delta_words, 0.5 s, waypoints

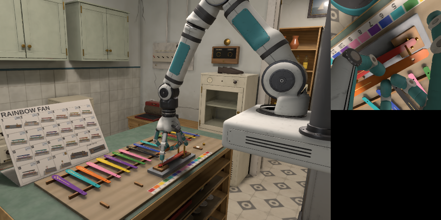R 23 382 950, 2 100 -1, -83 2 56, 15, tips 0 -15 133, 93 -30 143, 9 12 132, -9 12 132, -98 -32 141. Base. Camera 480, 0 21 98, 100 -2 0

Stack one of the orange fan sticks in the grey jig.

R right 1 down 23 close 15t500504498i501499500m501497498r500497498l500500500 B500500500
